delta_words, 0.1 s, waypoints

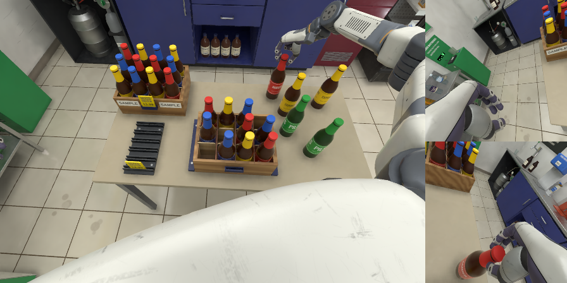R 285 528 671, 0 100 -1, -71 0 70, 21, tips 15 28 124, 24 66 125, 6 64 124, -10 40 60, -21 40 55. L -531 433 217, 0 100 0, 51 0 -86, 13, tips 15 -33 125, 24 -61 126, 7 -61 126, -10 -40 66, -21 -39 59. Base. Head -20 61. Camera 745, 0 87 49, 100 0 0

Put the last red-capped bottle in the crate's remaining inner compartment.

R up 80 tipaway 0 close 15t503526491i498485495m500488495r500501497l500501498 L up 1 tipaway 0t500499500i500501500m500501500l500500500 B500500500 E503497
